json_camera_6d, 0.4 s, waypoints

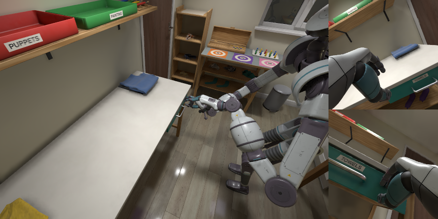R 210 -67 1462, -93 -5 37, -19 -79 -58, 26, tips 21 35 153, 30 81 155, 6 81 155. L 223 -15 1062, -43 41 80, 77 63 10, 56, tips 21 -20 153, 30 -96 155, 6 -97 155. Base. Camera 1649, 4 -73 -68
{"right": {"position": [0.210, -0.067, 1.462], "rotation": [-0.322, 0.608, -0.726, -0.189, -0.793, -0.580], "gripper": 0.026, "thumb": [0.021, 0.035, 0.153], "index": [0.030, 0.081, 0.155], "middle": [0.006, 0.081, 0.155]}, "left": {"position": [0.223, -0.015, 1.062], "rotation": [0.466, -0.662, 0.587, 0.771, 0.630, 0.098], "gripper": 0.056, "thumb": [0.021, -0.020, 0.153], "index": [0.030, -0.096, 0.155], "middle": [0.006, -0.097, 0.155]}, "base": [0.000, 0.000, 0.000]}

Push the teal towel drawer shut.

{"right": {"position": [0.207, -0.067, 1.464], "rotation": [-0.321, 0.607, -0.727, -0.197, -0.793, -0.576], "gripper": 0.028, "thumb": [0.022, 0.035, 0.153], "index": [0.030, 0.082, 0.155], "middle": [0.006, 0.083, 0.155]}, "left": {"position": [0.222, -0.014, 1.062], "rotation": [0.463, -0.665, 0.586, 0.778, 0.622, 0.090], "gripper": 0.056, "thumb": [0.021, -0.019, 0.153], "index": [0.030, -0.096, 0.155], "middle": [0.006, -0.097, 0.155]}, "base": [0.000, 0.000, 0.000]}
